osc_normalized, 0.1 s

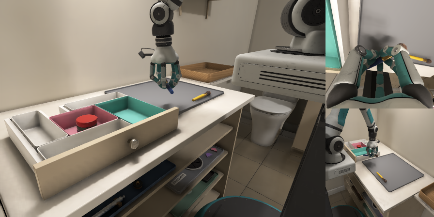R 442 139 904, -6 -9 -99, -62 -78 11, 21, tips 0 -16 142, 14 -10 142, 11 16 144, -11 17 144, -13 -10 142. Base. Camera -16 703 1103, 59 -71 -38, -76 -65 4

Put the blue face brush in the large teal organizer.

[-0.011, 0.141, -0.001, -0.014, 0.009, 0.142, 0.92, 0.000, 0.000, 0.000, 0.000, 0.000, 0.000, 0.000, 0.000, 0.000, 0.000, 0.000, 0.000, 0.000, 0.000, 0.000, 0.000, 0.000, 0.000]
